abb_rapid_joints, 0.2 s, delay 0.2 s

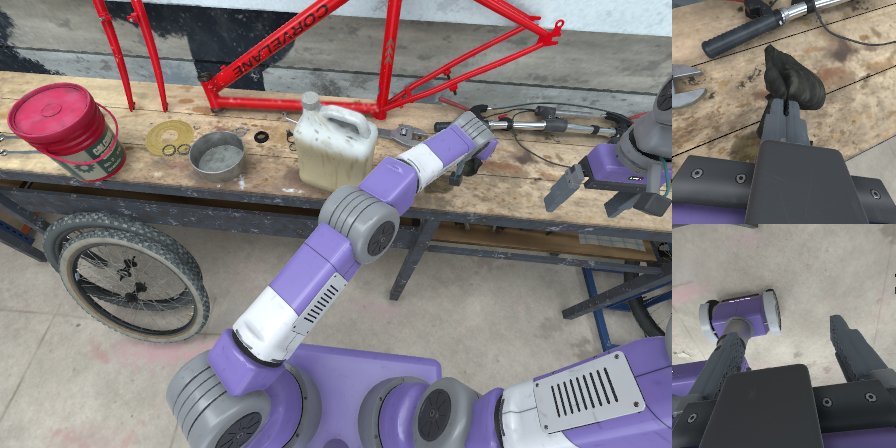R joints 19 7 5 87 -20 81 -12, 390 -376 290, 0 0 -100, 0 -100 0, 92. L joints -37 79 -2 37 -27 34 17, 651 -272 140, 60 -37 -71, -52 -85 0, 4. Torso joints 218. Camera 36 7 779, 48 5 -87, 11 -99 0
T_ROB_R: MoveAbsJ [19.3,6.8,5.1,87.4,-20.2,81.4,-12.1], vmax, fine, tool0;
T_ROB_R: g_MoveTo 91.8;
T_ROB_L: MoveAbsJ [-37.2,78.6,-1.7,36.6,-27.0,33.9,17.5], vmax, fine, tool0;
T_ROB_L: g_MoveTo 3.7;
Set_torso [217.8];

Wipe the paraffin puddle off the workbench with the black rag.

T_ROB_L: MoveAbsJ [-37.2,79.2,-1.9,36.3,-27.0,33.6,17.7], vmax, fine, tool0;
T_ROB_L: g_MoveTo 0.0;
